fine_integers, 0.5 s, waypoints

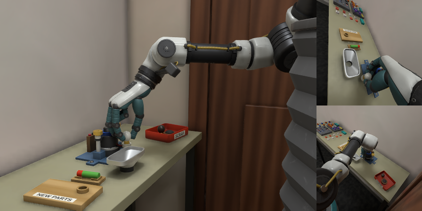R 423 -389 63, 1 0 -100, 92 40 1, 14, tips 15 31 124, 24 59 125, 6 60 124, -10 43 56, -22 42 51. Base. Camera 349 397 284, -1 -98 -18, -100 1 0
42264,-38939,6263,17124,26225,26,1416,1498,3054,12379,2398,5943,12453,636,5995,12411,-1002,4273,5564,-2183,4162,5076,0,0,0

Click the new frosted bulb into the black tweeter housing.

42089,-39021,4784,17091,26349,94,103,1788,5779,11383,2139,4694,12029,512,4736,11897,-1005,4268,5558,-2109,4058,5190,8,-29,-5
